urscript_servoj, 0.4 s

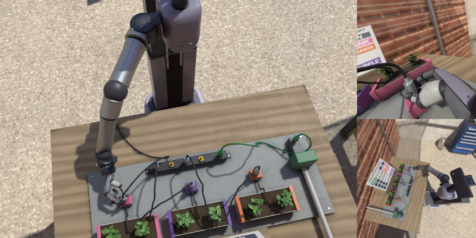R joints 86 38 -1 53 130 -54 -74, 619 -422 885, 73 60 -32, 63 -77 1, 15, tips 15 25 104, 18 53 105, 6 52 105, -8 34 49. Torso joints 831. Base. Camera 997 -300 2263, -42 13 -90, 30 95 0
servoj([1.4930, 0.6589, -0.0115, 0.9291, 2.2690, -0.9345, -1.2840])
rq_move(209)
set_thumb([0.015, 0.025, 0.104])
set_index([0.018, 0.053, 0.105])
set_middle([0.006, 0.052, 0.105])
set_ring([-0.008, 0.034, 0.049])
set_torso([0.831])
set_base([0.000, 0.000, 0.0000])

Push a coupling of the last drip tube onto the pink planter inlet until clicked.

servoj([1.4918, 0.6579, -0.0118, 0.9308, 2.2682, -0.9326, -1.2853])
rq_move(187)
set_thumb([0.015, 0.021, 0.104])
set_index([0.019, 0.057, 0.105])
set_middle([0.007, 0.056, 0.105])
set_ring([-0.008, 0.034, 0.050])
